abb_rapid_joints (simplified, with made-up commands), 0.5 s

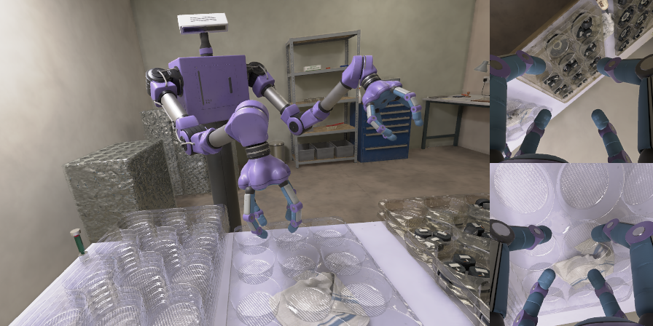R joints 47 -4 61 40 -119 31, 775 -198 117, 20 6 -98, 96 20 21, 80, tips 0 -50 179, 50 0 179, 0 50 179, -50 0 179. L joints 39 12 90 51 -106 -73, 801 318 282, 66 -10 -74, 27 96 12, 100, tips 0 60 179, 60 0 179, 0 -60 179, -60 0 179. Camera 1240 -526 462, -84 46 -29, 51 85 -11
T_ROB_R: MoveAbsJ [47.0,-4.3,61.0,39.8,-118.8,31.4], v10, fine, tool0;
T_ROB_R: g_MoveTo 80.1;
T_ROB_R: Set_thumb [0.0,-49.8,178.8];
T_ROB_R: Set_index [50.0,0.2,179.0];
T_ROB_R: Set_middle [0.3,49.9,178.7];
T_ROB_R: Set_ring [-49.5,0.0,179.1];
T_ROB_L: MoveAbsJ [39.0,12.2,90.1,51.2,-105.7,-73.1], v10, fine, tool0;
T_ROB_L: g_MoveTo 99.5;
T_ROB_L: Set_thumb [0.0,59.6,178.7];
T_ROB_L: Set_index [59.6,0.0,178.8];
T_ROB_L: Set_middle [0.1,-59.5,179.0];
T_ROB_L: Set_ring [-60.1,0.1,179.2];

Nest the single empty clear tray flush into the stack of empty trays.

T_ROB_R: MoveAbsJ [51.7,-0.4,51.5,33.4,-106.1,20.7], v150, fine, tool0;
T_ROB_R: g_MoveTo 80.2;
T_ROB_R: Set_thumb [0.0,-49.9,178.8];
T_ROB_R: Set_index [50.1,0.2,178.9];
T_ROB_R: Set_middle [0.3,50.0,178.7];
T_ROB_R: Set_ring [-49.5,0.0,179.0];
T_ROB_L: g_MoveTo 99.9;
T_ROB_L: Set_thumb [0.0,59.1,178.7];
T_ROB_L: Set_index [60.2,0.0,178.7];
T_ROB_L: Set_middle [0.1,-59.8,179.0];
T_ROB_L: Set_ring [-60.2,0.1,179.1];
